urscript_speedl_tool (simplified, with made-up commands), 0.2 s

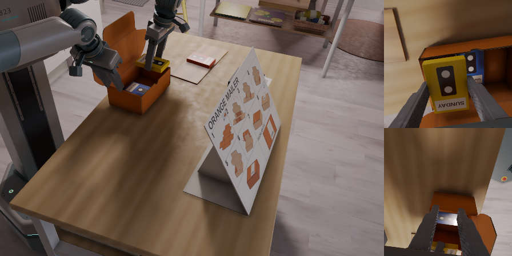R -205 604 861, 18 90 40, -91 0 41, 34. L -104 653 1085, -21 97 10, -41 1 -91, 68. Base. Camera 768, 4 67 74, 100 -6 0

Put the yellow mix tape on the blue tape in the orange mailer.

right: speedl(in_tool([0.000, 0.000, 0.000, 0.00, 0.00, 0.00]), a=5)
right: rq_move(186)
left: speedl(in_tool([-0.037, 0.136, 0.021, 0.00, 0.00, 0.00]), a=5)
left: rq_move(156)
set_base([0.000, 0.000, 0.00])
